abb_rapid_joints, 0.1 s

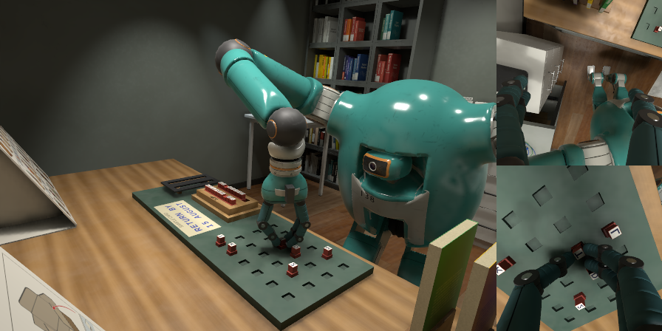R joints 137 55 -110 105 -67 66 109, 480 -98 40, -6 1 -100, -74 67 5, 10, tips 0 -14 146, 12 13 147, -12 14 147. L joints 150 97 -72 118 -46 115 -26, 329 277 321, 0 -1 -100, -1 -100 1, 126, tips 0 75 145, 12 -74 147, -12 -74 147. Torso joints 366. Base. Camera 1002 219 376, -75 -60 -29, -63 77 4
T_ROB_R: MoveAbsJ [137.2,55.2,-110.1,104.7,-67.0,65.8,109.3], vmax, fine, tool0;
T_ROB_R: g_MoveTo 10.4;
T_ROB_R: Set_thumb [0.0,-13.7,145.9];
T_ROB_R: Set_index [11.5,13.2,147.1];
T_ROB_R: Set_middle [-11.5,14.3,147.1];
T_ROB_L: MoveAbsJ [150.2,96.6,-72.5,118.1,-46.3,114.8,-25.6], vmax, fine, tool0;
T_ROB_L: g_MoveTo 126.1;
T_ROB_L: Set_thumb [0.0,75.1,145.4];
T_ROB_L: Set_index [11.5,-74.0,146.5];
T_ROB_L: Set_middle [-11.5,-74.1,146.5];
Set_torso [366.4];
Set_base [0.0,0.0,0.0];

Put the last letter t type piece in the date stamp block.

T_ROB_R: MoveAbsJ [137.2,55.2,-110.2,104.8,-67.1,65.8,109.4], vmax, fine, tool0;
T_ROB_R: g_MoveTo 6.3;
T_ROB_R: Set_thumb [0.0,-10.9,144.5];
T_ROB_R: Set_index [11.5,10.8,145.6];
T_ROB_R: Set_middle [-11.5,11.3,145.6];
